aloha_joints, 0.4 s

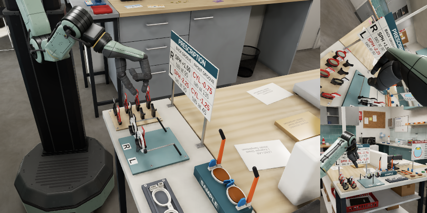R joints -32 19 108 30 -84 -61, 533 410 1059, 39 19 -90, -10 98 16, 3, tips 20 40 148, 21 72 150, 8 52 89, -13 48 79. Torso joints 732. Base. Camera 1283 338 1518, -81 15 -57, 17 99 3
[-0.560, 0.338, 1.889, 0.521, -1.470, -1.060, 0.03, 0.020, 0.040, 0.148, 0.021, 0.072, 0.150, 0.008, 0.052, 0.089, -0.013, 0.048, 0.079, 0.732, 0.000, 0.000, 0.000]

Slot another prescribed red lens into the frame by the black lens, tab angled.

[-0.649, 0.243, 2.023, 0.501, -1.559, -0.897, 0.03, 0.020, 0.040, 0.148, 0.021, 0.072, 0.150, 0.008, 0.052, 0.089, -0.013, 0.048, 0.079, 0.732, 0.000, 0.000, 0.000]
